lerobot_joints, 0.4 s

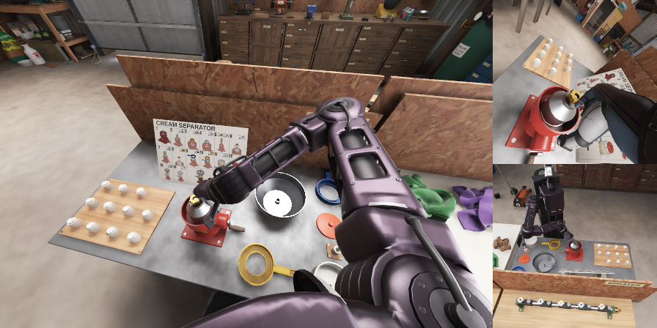R joints 90 32 -110 136 39 -65 79, 375 12 218, 0 0 -100, 78 63 0, 37, tips 13 5 104, 11 71 105, 5 36 62, -8 34 56, -18 33 50. Torso joints 691. Base. Head -18 50. Camera 125 -28 678, 61 -20 -77, -31 -95 0
{"j1.pos": 90.3, "j2.pos": 32.4, "j3.pos": -109.6, "j4.pos": 136.1, "j5.pos": 38.6, "j6.pos": -65.5, "j7.pos": 79.0, "grip.pos": 45, "thumb_x.pos": 12.8, "thumb_y.pos": 4.6, "thumb_z.pos": 104.1, "index_x.pos": 10.6, "index_y.pos": 71.3, "index_z.pos": 104.7, "middle_x.pos": 5.3, "middle_y.pos": 36.4, "middle_z.pos": 62.1, "ring_x.pos": -8.2, "ring_y.pos": 33.6, "ring_z.pos": 55.6, "little_x.pos": -18.0, "little_y.pos": 32.7, "little_z.pos": 49.9, "t1.pos": 691.4, "forward.pos": 0.0, "left.pos": 0.0, "turn_left.pos": 0.0, "pan.pos": -18.0, "tilt.pos": 50.0}

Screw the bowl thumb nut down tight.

{"j1.pos": 92.1, "j2.pos": 29.6, "j3.pos": -110.8, "j4.pos": 132.5, "j5.pos": 41.1, "j6.pos": -57.9, "j7.pos": 72.0, "grip.pos": 45, "thumb_x.pos": 12.7, "thumb_y.pos": 4.7, "thumb_z.pos": 104.2, "index_x.pos": 14.2, "index_y.pos": 70.8, "index_z.pos": 105.7, "middle_x.pos": 5.3, "middle_y.pos": 36.5, "middle_z.pos": 61.4, "ring_x.pos": -8.3, "ring_y.pos": 34.0, "ring_z.pos": 54.9, "little_x.pos": -17.8, "little_y.pos": 32.7, "little_z.pos": 49.9, "t1.pos": 691.2, "forward.pos": -0.1, "left.pos": 0.2, "turn_left.pos": 0.0, "pan.pos": -17.9, "tilt.pos": 50.0}
